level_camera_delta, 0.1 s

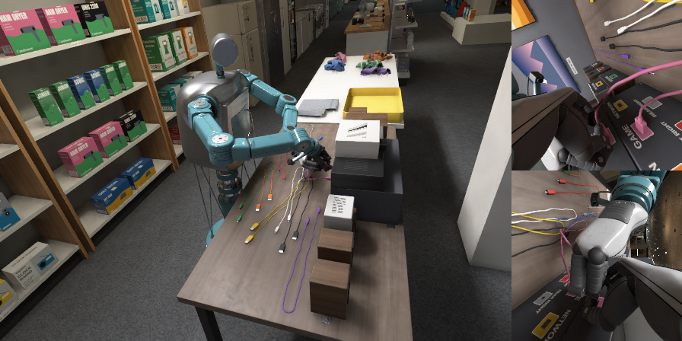R 224 658 1033, 56 80 -19, 25 6 97, 6, tips 21 31 107, 18 60 108, 6 45 62. L 199 654 1035, 86 35 -37, 40 0 92, 0, tips 18 -35 107, 19 -52 108, 6 -44 67. Base. Camera 830, -6 52 85, 99 12 0

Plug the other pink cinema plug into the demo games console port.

R500500501500501500494t499527481i506474479m500500500 L501501501500500500501t504472479i506525477m500500498 B500500500
